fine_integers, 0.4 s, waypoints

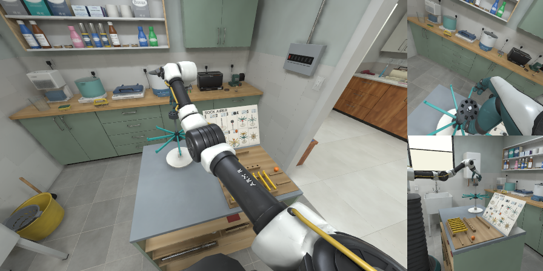R 737 -180 386, 5 27 -96, 98 -18 0, 70, tips 15 5 124, 24 89 126, 6 89 126, -10 40 66, -21 40 59. Base. Camera 72 -40 692, 72 -34 -60, -43 -90 0
73679,-18020,38614,-22656,-18884,-3212,6958,1511,456,12436,2392,8888,12569,610,8940,12577,-1021,4010,6580,-2115,3952,5905,0,0,0

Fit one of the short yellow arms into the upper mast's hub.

70948,-21564,39009,-24032,-17040,-3274,3532,1519,2244,12443,2393,7026,12574,608,6856,12586,-1024,4005,6493,-2171,3950,5905,2,10,2
